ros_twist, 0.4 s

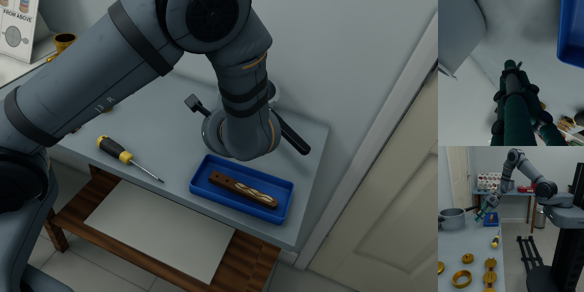R 627 -26 68, 61 47 -64, -50 -40 -77, 11. Base. Camera 66 -242 592, 68 23 -69, 41 -91 10

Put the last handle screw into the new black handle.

twist: {linear: {x: 0.037, y: -0.213, z: 0.094}, angular: {x: 0.00, y: 0.00, z: 0.00}}
gripper: {position: 0.007}
cmd_vel: {linear: {x: 0.000, y: 0.000}, angular: {z: 0.000}}
